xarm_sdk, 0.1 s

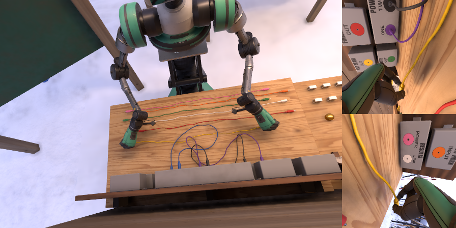R 506 -404 57, 1 -79 -61, 100 1 0, 2, tips 15 34 124, 16 59 125, 6 44 65, -10 41 58, -21 40 53. L 503 412 55, 1 78 -63, -100 0 -1, 2, tips 14 -35 125, 16 -59 126, 7 -44 65, -10 -41 58, -22 -41 52. Base. Camera 750 26 1021, -37 -14 -92, 8 98 -18
right.set_servo_cartesian([506.0, -403.6, 57.1, -179.6, 52.5, 91.1])
right.set_gripper_position(18)
right.move_thumb(15.2, 34.3, 124.0)
right.move_index(15.9, 58.7, 125.5)
right.move_middle(6.4, 44.0, 65.5)
right.move_ring(-9.6, 41.0, 57.9)
right.move_little(-21.4, 40.5, 52.9)
left.set_servo_cartesian([503.3, 411.7, 54.9, -178.8, 51.0, -89.1])
left.set_gripper_position(16)
left.move_thumb(14.3, -34.8, 124.7)
left.move_index(15.5, -58.9, 126.2)
left.move_middle(6.5, -44.2, 65.0)
left.move_ring(-9.6, -41.4, 57.6)
left.move_little(-21.5, -41.0, 52.4)
base.move(0.0, 0.0, 0.0)

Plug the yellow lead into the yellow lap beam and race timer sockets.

right.set_servo_cartesian([506.3, -403.0, 57.8, -179.6, 52.5, 91.3])
right.set_gripper_position(0)
right.move_thumb(16.1, 42.0, 121.7)
right.move_index(17.1, 50.8, 123.0)
right.move_middle(6.4, 45.0, 63.7)
right.move_ring(-10.6, 41.9, 57.1)
right.move_little(-21.1, 40.6, 52.8)
left.set_servo_cartesian([503.3, 411.7, 55.4, -179.4, 51.2, -89.8])
left.set_gripper_position(0)
left.move_thumb(15.5, -43.9, 122.2)
left.move_index(16.6, -49.9, 123.5)
left.move_middle(6.5, -45.2, 64.1)
left.move_ring(-10.6, -42.4, 56.7)
left.move_little(-21.2, -41.1, 52.2)
base.move(0.1, 0.0, 0.0)
